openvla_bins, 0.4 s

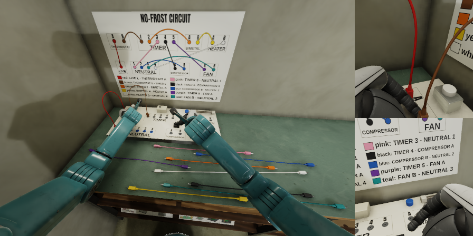R 11 14 558, -56 24 79, 61 -53 59, 14, tips 15 27 124, 15 67 125, 7 44 74. L -279 -24 743, 14 5 99, 98 11 -14, 2, tips 16 -35 125, 16 -58 126, 7 -45 63. Base. Camera 524, 0 -75 -66

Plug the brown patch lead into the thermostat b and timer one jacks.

128 128 128 128 128 128 37 128 128 128 128 128 128 128 128 128 128 128 128 128 128 128 30 127 135 128 127 121 127 128 128 131 128 128 128
